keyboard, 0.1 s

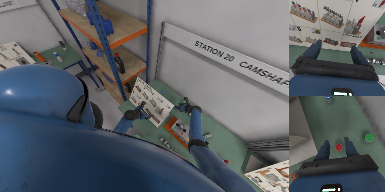R 332 868 419, -31 77 55, 87 0 50, 48. L 18 747 306, 48 76 44, 67 0 -74, 94. Base. Camera 936, 0 85 52, 100 0 0

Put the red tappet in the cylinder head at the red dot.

R> d1 f9 s2
